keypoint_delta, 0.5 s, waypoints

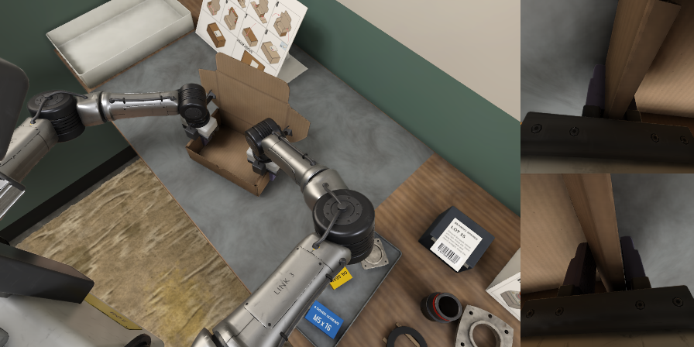R 5 845 423, 6 100 -4, 85 -7 -53, 32. L -192 851 543, 0 100 0, 85 0 -53, 9. Base. Camera 878, -2 90 44, 100 2 0

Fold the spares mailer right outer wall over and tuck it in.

R512504491505497496469504519 L500506498492500505507500495 B500500500
